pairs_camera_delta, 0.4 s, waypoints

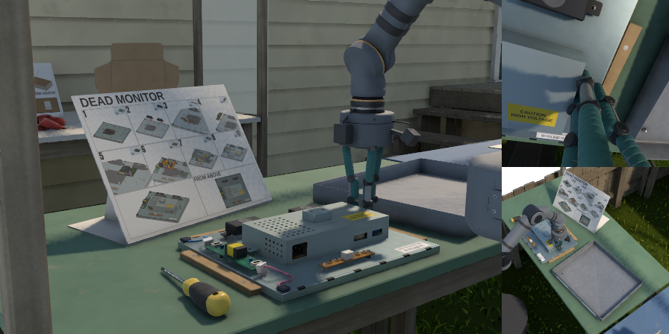R 216 91 1176, 0 98 20, -11 -20 97, 17. Base. Camera 362, 0 -98 -20

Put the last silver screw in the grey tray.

position x=-2 y=+0 z=-1 rotation rx=+0.0 ry=+0.1 rz=+0.0 grip=-17
